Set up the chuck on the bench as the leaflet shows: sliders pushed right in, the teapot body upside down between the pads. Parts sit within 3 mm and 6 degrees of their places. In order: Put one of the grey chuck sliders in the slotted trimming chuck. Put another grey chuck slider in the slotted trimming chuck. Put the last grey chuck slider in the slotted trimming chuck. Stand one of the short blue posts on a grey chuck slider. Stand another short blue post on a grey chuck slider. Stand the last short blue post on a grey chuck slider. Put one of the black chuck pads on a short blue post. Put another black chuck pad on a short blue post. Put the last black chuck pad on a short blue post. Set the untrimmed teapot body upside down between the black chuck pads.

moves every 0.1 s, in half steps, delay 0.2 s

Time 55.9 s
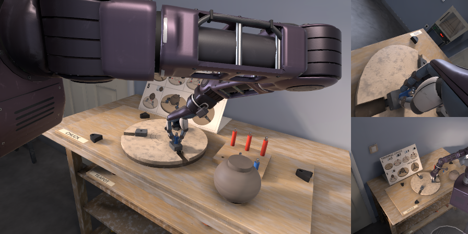C523 R505582396500600502407500537007t513528604i520546606m505550605r491535551l482534547e550510334

Rt500502500i500499500m500499500
Rt500501500i500501500m500499500
Rt500498500i500502500m500502500
Rt500496500i500504500m500504500
Rt500489500i501515500m500511500r500500501l500500501
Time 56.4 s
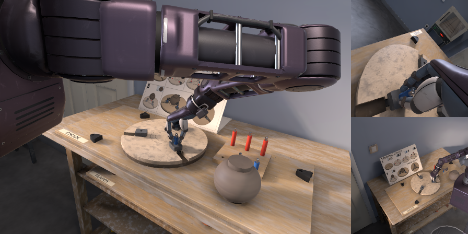C523 R505582396500600502407500537009t513527605i520547606m505551605r491535551l482534547e550510334

Rt500488500i500517500m500513500r500499502l500499502
Rm500509500r500499503
Ri499505500l501499502
Rr500500502
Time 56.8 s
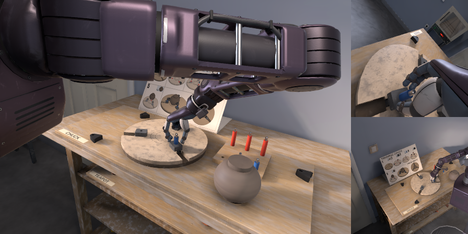C523 R505582396500600502407500537032t513517605i521561606m505562605r492534553l482533548e550510334

hold
Rr500500501l500500501
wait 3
R499486498
R501460497500502500500
R516442492500510500500
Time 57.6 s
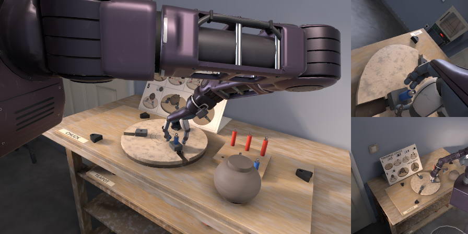C523 R505582396500600501407500537037t512514605i520564606m505564605r492534555l482533550e550510334

R541438486498522501500
R569456478498536501500
R592484470500548500500
R608504465500556500500
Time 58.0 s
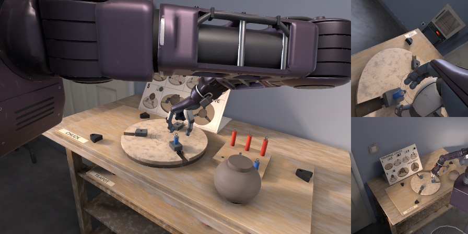C523 R509572395500600501410500544037t512514605i520564606m505564605r492534555l482533550e551507327

R611514463500560500500
R611518466499560498500
R611518466499558498500e487506442
R611518466500556500500e488506451
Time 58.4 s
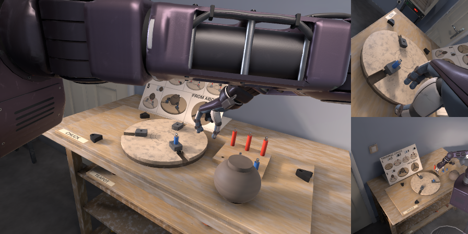C523 R530571388500600501433499574037t512514605i520564606m505564605r492534555l482533550e551508309

R606518466500556500500e489506460
R595516471500550500500e492502472
R573514477499538498500e496502486
R545510486499524498500e497500492
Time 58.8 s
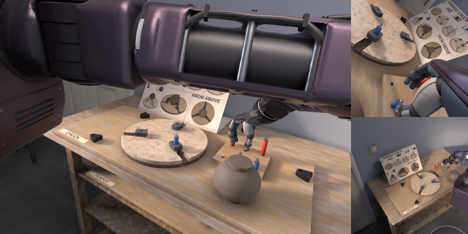C523 R552575381500600501467499594037t512514605i520564606m505564605r492534555l482533550e548508299

R518504495499512498500e499502498
hold
R497500502500500500500
hold
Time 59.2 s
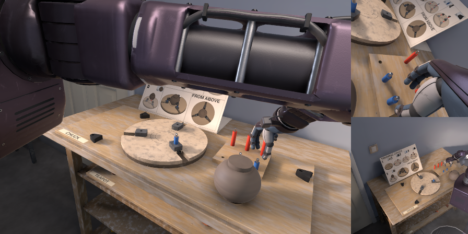C523 R564577377500600501486499599037t512514605i520564606m505564605r492534555l482533550e548509297

hold
R497498499
hold
R498510501t500505500i500493499m500495500
R497534502
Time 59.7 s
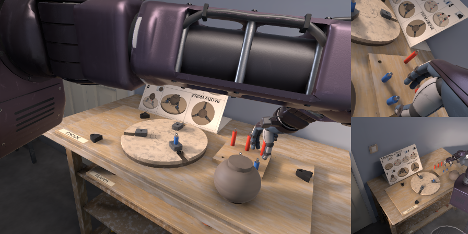C523 R563577377500600501486499599037t512514605i520564606m505564605r492534555l482533550e548509297

R497550502497500499500t500505500i500494500m500495500
R498552501t500505500i500496500m500495500
R498538501t500504500i500496500m500495500
R498518501t500505500i500495500m500495500
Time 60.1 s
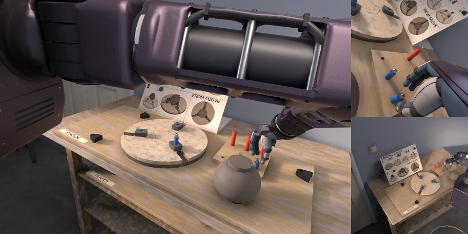C523 R563583377500600500486500599027t513519605i520557605m505559605r492534555l482533550e548509299

Rt500505500i500495500m500495500
Rt500505500i500495500m500495500
Rt500505500i500495500m500495500
Rt500505500i500495500m500495500
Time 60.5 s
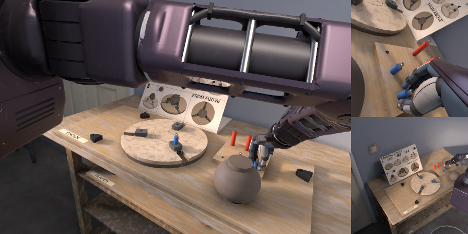C523 R563588378500600500486500599016t513524605i520552605m505553605r492534555l482533550e549509302

Rt500501500i500494500m500495500
Rt500502499i499498499m500499499
Rt501507498i499498499m500499499r500500499l500500499
Rr500500498l501500498
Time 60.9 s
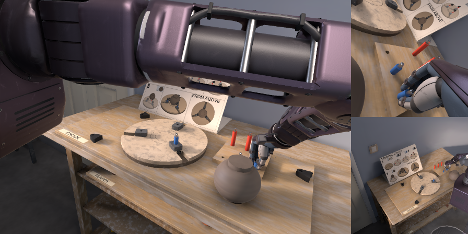C523 R563588378500600500486500599008t513526605i521547606m505548606r492534555l482533550e549509302

Rr500500497
Rt500505499i499497499m500498499l501500498
hold
R496498500
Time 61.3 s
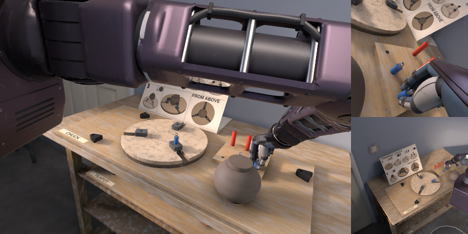C523 R563588377500600500486500599008t513528605i520548606m505549605r492534553l482533549e549509302

R494498502r500501499l500501499
hold
hold
hold
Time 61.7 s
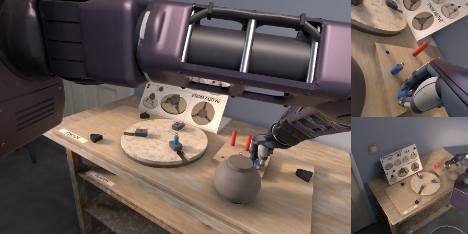C523 R563588377500600500486500599008t512528605i520548606m505549605r492534552l482533547e549509302

R498486501
R498472501
R494458502
R489448505
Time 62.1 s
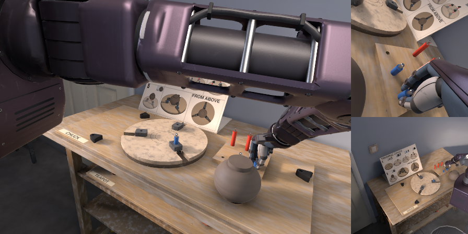C523 R563588378500600499486501599008t512528605i520548606m505549605r492534551l482534547e549509302

R463438516
R434434527
R410444538
R396460545
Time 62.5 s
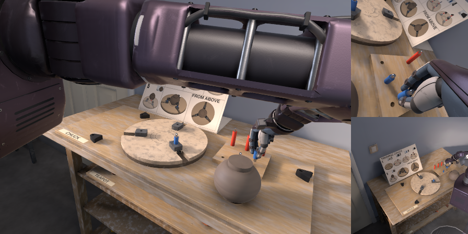C523 R559576380500600500486500599008t512528605i520548606m505549605r492534551l482534547e548508297

R389474549501500502500
R387482550
R388484547499500503500
R388482547
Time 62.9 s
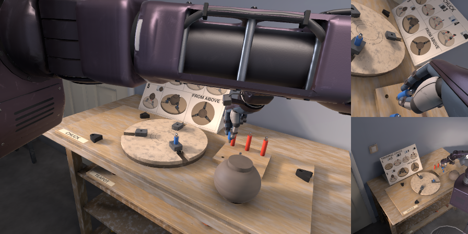C523 R538568388500600500486500599008t512528605i520548606m505549605r492534551l482534547e550507303

R386484548
R386486548e505498598
R388496547e497496608
R390506546501500502500e487502615
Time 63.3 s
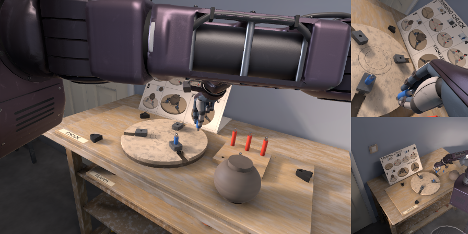C523 R518565397500600499486501599008t512528605i520548606m505549605r492534551l482534547e551508316

R390520546e475510622
R391528545
R391530545
R397530543499500503500
